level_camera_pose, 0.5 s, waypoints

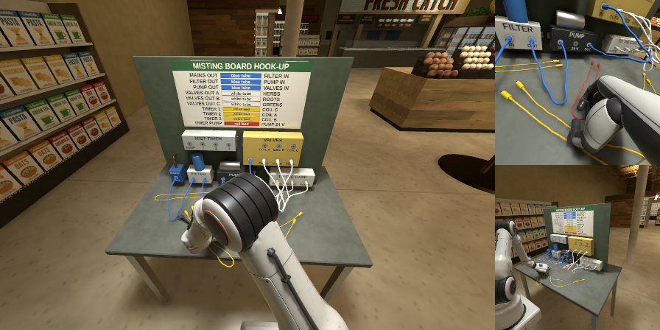R -178 806 534, -29 93 25, 65 -1 76, 10, tips 24 44 154, 25 89 157, 9 62 105, -14 57 94, -30 56 85. Base. Camera 1584, 0 59 81, 100 0 0
R455702383471593525565499576010t500500500i500500500m500500500r500500500l500500500 B500500500

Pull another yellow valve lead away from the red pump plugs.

R456701384472593525565499576011t500499500m500500499
